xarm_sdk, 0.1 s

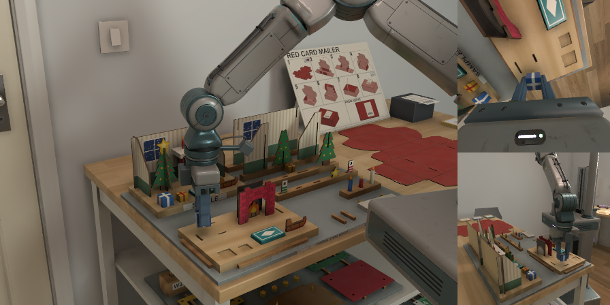R 294 513 68, 1 0 -100, -100 4 -1, 27. Camera -577 711 549, 90 -26 -36, -27 -96 1
arm.set_servo_cartesian([293.9, 513.1, 68.2, -179.7, 0.1, -92.1])
arm.set_gripper_position(208)

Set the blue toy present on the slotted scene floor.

arm.set_servo_cartesian([260.3, 501.6, 68.0, -179.7, 0.1, -83.1])
arm.set_gripper_position(154)
